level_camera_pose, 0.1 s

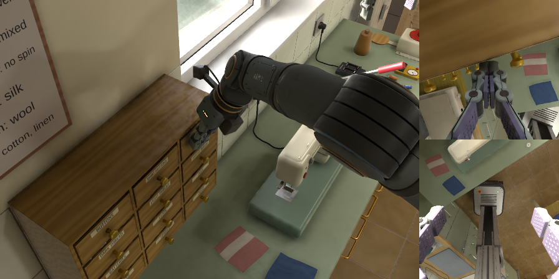R 394 503 866, 0 100 0, 93 0 38, 106. L -23 669 632, -40 90 15, 76 24 61, 0. Camera 1974, 0 72 69, 100 0 0
R599626467500600500593500538106 L494667408460590515576524561000

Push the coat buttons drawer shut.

R598626467500600500593500538106 L496667407460590515576523561000
